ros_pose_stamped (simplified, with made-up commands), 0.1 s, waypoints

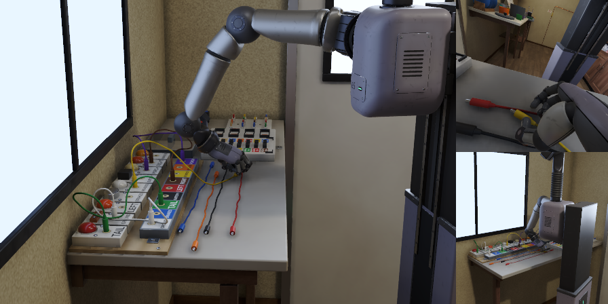R 315 -379 9, -27 -43 -86, -85 53 0, 10, tips 15 24 90, 15 56 91, 5 36 62, -8 34 56. Base. Camera 586 1248 543, -14 -95 -28, -99 15 0
pose: {position: {x: 0.3152, y: -0.3790, z: 0.0091}, orientation: {x: 0.468, y: -0.842, z: 0.128, w: 0.234}}
gripper: {position: 0.0098}
thumb: {thumb_x: 0.0146, thumb_y: 0.0236, thumb_z: 0.0905}
index: {index_x: 0.0146, index_y: 0.0558, index_z: 0.0913}
middle: {middle_x: 0.0052, middle_y: 0.0362, middle_z: 0.0622}
ring: {ring_x: -0.0082, ring_y: 0.0341, ring_z: 0.0556}
base: {forward: 0.0000, left: 0.0000, turn_left: 0.000}

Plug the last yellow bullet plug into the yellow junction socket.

pose: {position: {x: 0.3159, y: -0.3790, z: -0.0085}, orientation: {x: 0.468, y: -0.843, z: 0.129, w: 0.232}}
gripper: {position: 0.0102}
thumb: {thumb_x: 0.0146, thumb_y: 0.0231, thumb_z: 0.0904}
index: {index_x: 0.0145, index_y: 0.0562, index_z: 0.0913}
middle: {middle_x: 0.0052, middle_y: 0.0363, middle_z: 0.0623}
ring: {ring_x: -0.0082, ring_y: 0.0338, ring_z: 0.0561}
base: {forward: 0.0001, left: 0.0006, turn_left: 0.000}
